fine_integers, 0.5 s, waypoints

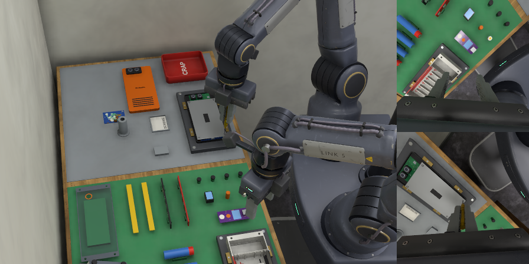R 354 -99 90, 0 0 -100, -84 54 0, 7. L 311 178 121, 0 0 -100, -68 -73 0, 54. Base. Camera 512 827 1069, -7 -67 -74, -100 5 4
35435,-9933,9031,-15074,27552,35,716,31100,17825,12077,29238,-11475,-33,5353,0,0,0

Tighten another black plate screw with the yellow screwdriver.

35426,-9958,9277,-19355,24775,46,447,31129,17829,12069,29233,-11473,-34,5353,3,6,1
